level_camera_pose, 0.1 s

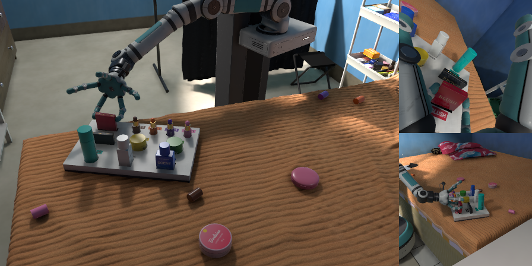R -315 616 992, -11 18 -98, -95 26 15, 158, tips 0 -119 127, 112 -36 129, 69 95 129, -36 52 146, -62 -22 147. Base. Camera 1398, 0 59 81, 100 -1 0
R421654498489518402405526515158t500500500i500500500m500500500r500500500l500500500 B500500500

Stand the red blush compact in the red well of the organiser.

R422654498490517402405527515158t500499500r498485499l507513500
